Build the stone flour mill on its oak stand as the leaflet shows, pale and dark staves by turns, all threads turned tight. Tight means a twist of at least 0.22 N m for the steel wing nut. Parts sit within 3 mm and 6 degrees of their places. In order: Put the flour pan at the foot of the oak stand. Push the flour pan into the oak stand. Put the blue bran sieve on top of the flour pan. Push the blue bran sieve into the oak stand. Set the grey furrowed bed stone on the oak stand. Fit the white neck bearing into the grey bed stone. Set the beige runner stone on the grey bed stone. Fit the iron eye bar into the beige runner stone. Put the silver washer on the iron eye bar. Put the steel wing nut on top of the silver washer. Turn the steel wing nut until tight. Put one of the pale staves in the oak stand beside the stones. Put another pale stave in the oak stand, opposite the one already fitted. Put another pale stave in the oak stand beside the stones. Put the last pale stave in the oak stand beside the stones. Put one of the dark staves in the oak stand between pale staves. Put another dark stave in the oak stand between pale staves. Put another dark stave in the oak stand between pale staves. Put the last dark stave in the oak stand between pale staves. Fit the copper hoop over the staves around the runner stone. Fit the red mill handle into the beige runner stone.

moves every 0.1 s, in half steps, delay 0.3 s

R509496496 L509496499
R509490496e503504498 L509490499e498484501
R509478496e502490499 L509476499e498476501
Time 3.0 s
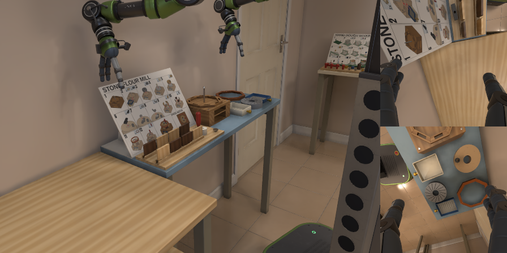C522 R554565659500600500441500581126t500425646i512574647m488574647e607479622 L430565521500600500559500419126t500575645i512426647m488426647e504491517

R508462494e500470500 L510462497e503474500
R508454494e502468499 L510454497e501456502
R508460494e503476498 L512460496e500456503
Re503492498 Le498468501
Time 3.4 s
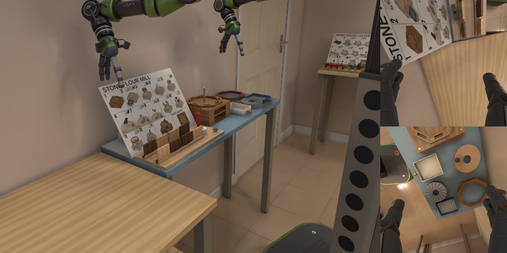C522 R554563659500600500441500581126t500425646i512574647m488574647e607476622 L430562521500600500559500419126t500575645i512426647m488426647e503489517

hold
hold
hold
R503522510508484511500t500506500i500494500m500494500 Lt500493500i500507500m500507500
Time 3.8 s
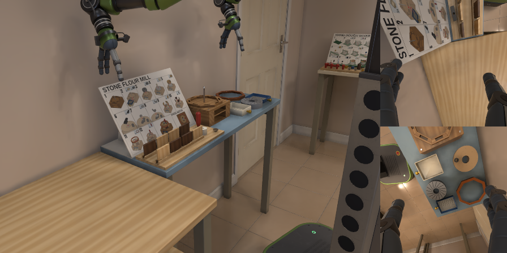C522 R554558658500600500441500581126t500425646i512574647m488574647e607472622 L431558521500600500559500419126t500575645i512426647m488426647e503484517

R496550525513464522500t500512500i500488500m500488500 L509494499t500488500i500512500m500512500
R499570530516446526500t500510500i500492500m500492500 Lt500489500i500511500m500511500
R503554522513456518500t500509502i500494501m500494501 Lt500489500i500511500m500511500
R509528509507474510500t500501500i500499500m500499500 Lt500489500i500511500m500511500
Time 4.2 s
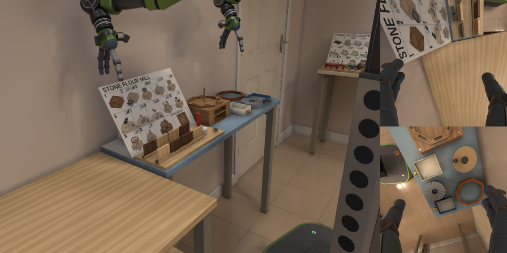C522 R553561660495600503435495576118t500431646i512567647m488567647e607471622 L430558521500600500559500419118t500568646i512433647m488433647e504485517

Rt500509501i500493501m500493501 Lt500489500i500511500m500511500
R507498495t500524501i500482502m500482502 Lt500489500i500511500m500511500
Rt500501500i500499500m500499500 Lt500489500i500511500m500511500
Rt500490498i500506498m500506498 Lt500489500i500511500m500511500
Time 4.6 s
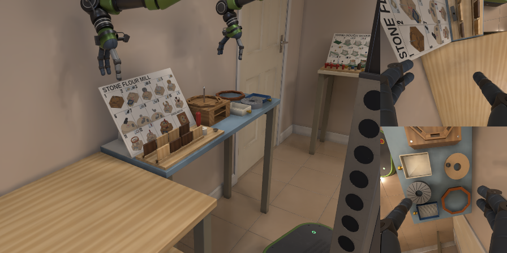C522 R552568664486599506423486562104t500439647i512561648m488561648e608474622 L430558521500600500559500419090t500554646i512447647m488447647e503484517

Lt500489500i500511500m500511500
R509498496 Lt500489500i500512500m500512500
Lt500495499i500504499m500504499
Lt500482496i500514498m500514498
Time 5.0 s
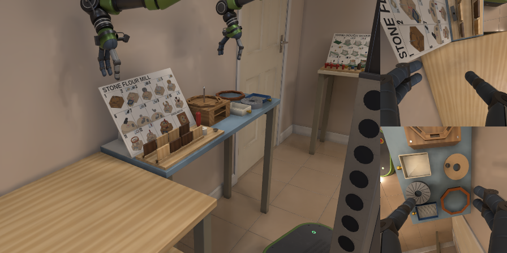C522 R552568664486599506423485562102t500440646i512560647m488560647e608474622 L430558521500600500559500419064t500541646i512460647m488460647e503484517

Lt500495499i500503499m500503499
Lt500484496i500513498m500513498
Lt500505502i500497501m500497501
R508498497501498502500 Lt500507502
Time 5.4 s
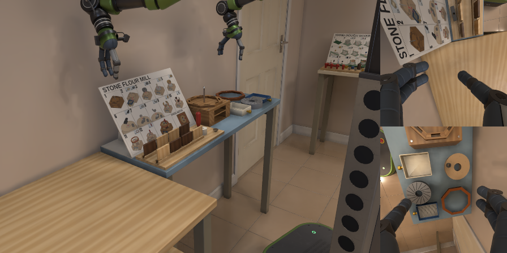C522 R552569664487599506423486562106t500438646i512561646m488561646e608474622 L430558521500600500559500419038t500527644i512472646m488472646e503484517

R508506497501496502500 Li500494501m500494501
R509516499502492503500
R513530498502488503500
R514538502503484505500e516568488
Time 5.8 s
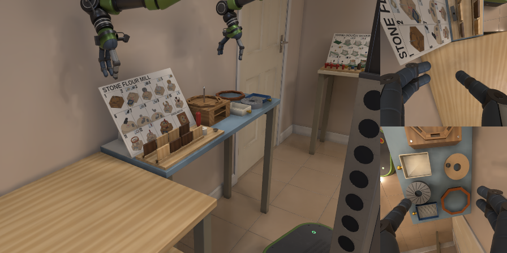C522 R552569664486599506422485561106t500438646i512561646m488561646e608474622 L430558521500600500559500419044t500531645i512470646m488470646e503484517

R518550502503480505500e524586483
R523558501505476507500e529598479
R530566498505470507500e534598476
R537572493506466505500e541600471
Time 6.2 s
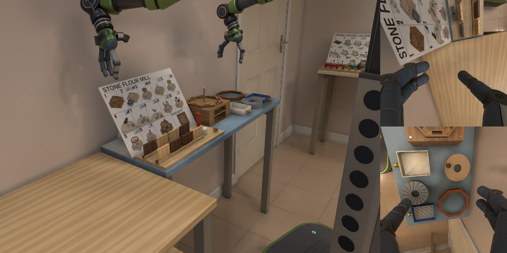C522 R553575664484598506418483555106t500438646i512561646m488561646e610482620 L430558521500600500559500419046t500532646i512469646m488469646e503484517

R545576488506464505500e544604466
R552578483508462504500
R563580478508458504500
R572578473507456503500
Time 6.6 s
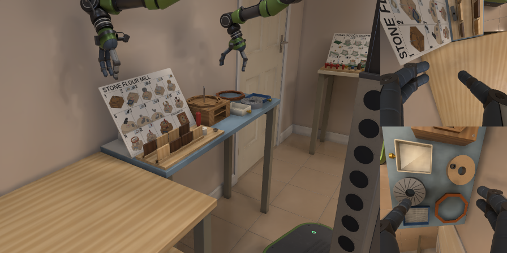C522 R557587664480598505410479539106t500438646i512561646m488561646e616500616 L430558521500600500559500419046t500532646i512469646m488469646e503484517

R582576466506454501500
R590570461507454500500
R600564454508454497500
R609556450508454494500
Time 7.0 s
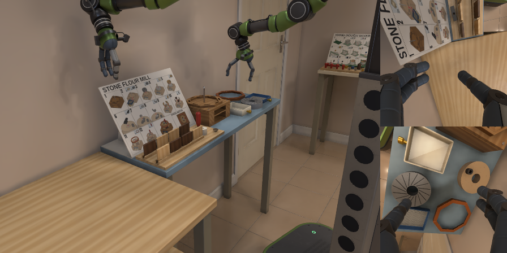C522 R567600661477597504404477515106t500438646i512561646m488561646e628518607 L430558521500600500559500419046t500532646i512469646m488469646e503484517

R617546444507454493500
R622536440506456491500
R625524438505458489500
R624514436505460487500
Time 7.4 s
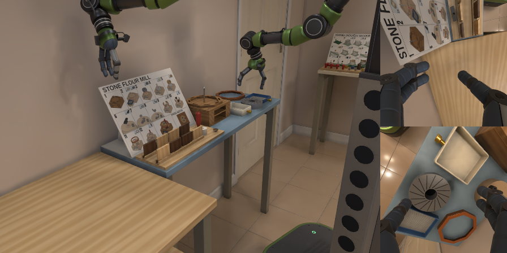C522 R584610653479598501403479489106t500438646i512561646m488561646e644534595 L430558521500600500559500419046t500532646i512469646m488469646e503483517

R622506437504462485500
R618498438504466485500
R611490443502468486500
R607484446502472486500
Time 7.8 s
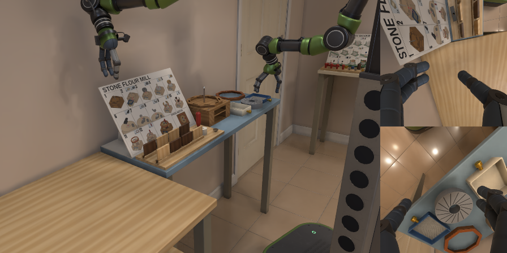C522 R604614643485599500407486466106t500438646i512561646m488561646e661543580 L431558521500600500559500419046t500532646i512469646m488469646e503483517

R596480452502474486500
R586478456501478487500
R574478462502482489500
R561482469500486490500
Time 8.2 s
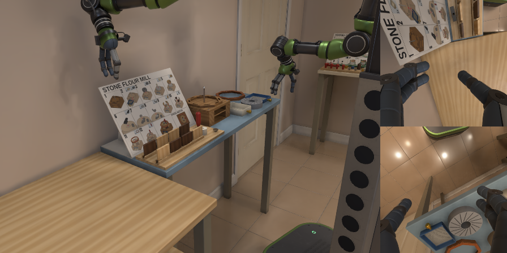C522 R622612634493600500414494450106t500438646i512561646m488561646e675546568 L431558521500600500559500419046t500532646i512469646m488469646e503483517

R545484478501490492500
R531490485
R519494492500496497500
R509498496
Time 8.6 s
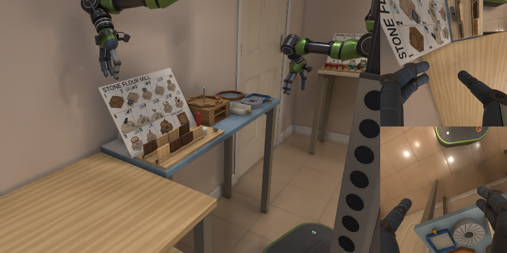C522 R632608628499600500418499442106t500438646i512561646m488561646e683546561 L431558521500600500559500419046t500532646i512469646m488469646e503483517

R504498499
hold
hold
hold
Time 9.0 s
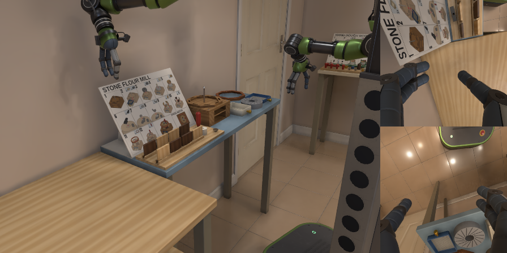C522 R634608627500600500419500441106t500438646i512561646m488561646e685546559 L431558521500600500559500419046t500532646i512469646m488469646e503483517

hold
R504498499
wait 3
B501501502
B508503509
B519508521
B531514534
B540519544
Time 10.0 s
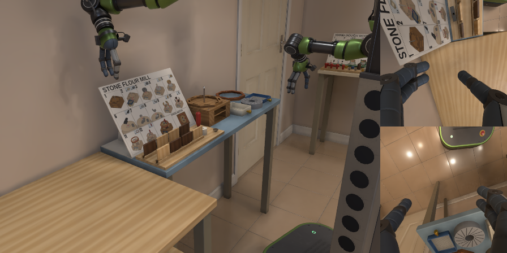C522 R634607627500600500420500441106t500438646i512561646m488561646e683546560 L431558520500600500559500420046t500532646i512469646m488469646e502483517

B547521551
B549522554
B547522552
B541519546
